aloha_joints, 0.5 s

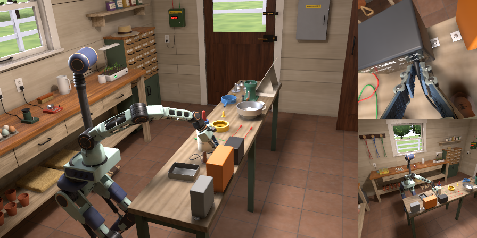R joints -4 59 50 74 106 -44 78, 697 354 63, 52 17 -84, -3 -98 -21, 13. Torso joints 227. Base. Camera 1196 -1373 1078, -37 84 -40, 92 37 -7
[-0.062, 1.025, 0.865, 1.288, 1.853, -0.767, 1.362, 0.09, 0.227, 0.000, 0.000, 0.000]

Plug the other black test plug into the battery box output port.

[-0.069, 1.014, 0.845, 1.305, 1.822, -0.750, 1.404, 0.00, 0.227, 0.000, 0.000, 0.000]
